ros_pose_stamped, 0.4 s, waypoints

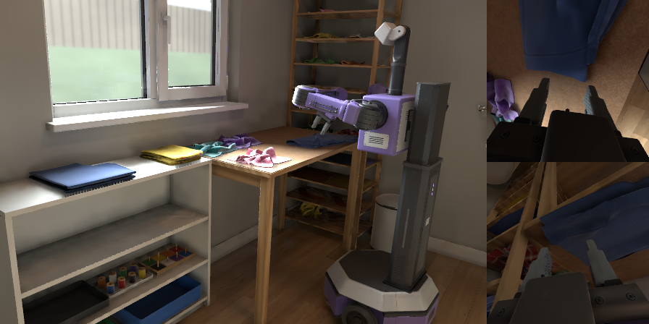R 377 -449 898, 37 -12 -92, 31 95 -1, 54. L 451 -57 888, 45 1 -89, -89 7 -45, 54. Base. Camera -583 1818 1243, 62 -75 -25, -76 -64 3
right_pose: {position: {x: 0.3773, y: -0.4487, z: 0.8978}, orientation: {x: 0.151, y: 0.969, z: -0.034, w: 0.194}}
right_gripper: {position: 0.0540}
left_pose: {position: {x: 0.4505, y: -0.0570, z: 0.8875}, orientation: {x: -0.665, y: 0.710, z: -0.153, w: 0.173}}
left_gripper: {position: 0.0537}
base: {forward: 0.0000, left: 0.0000, turn_left: 0.000}

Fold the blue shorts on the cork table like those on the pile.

right_pose: {position: {x: 0.3784, y: -0.4473, z: 0.9018}, orientation: {x: 0.156, y: 0.969, z: -0.034, w: 0.186}}
left_pose: {position: {x: 0.4500, y: -0.0567, z: 0.8926}, orientation: {x: -0.670, y: 0.709, z: -0.143, w: 0.165}}
base: {forward: 0.0001, left: 0.0000, turn_left: 0.000}
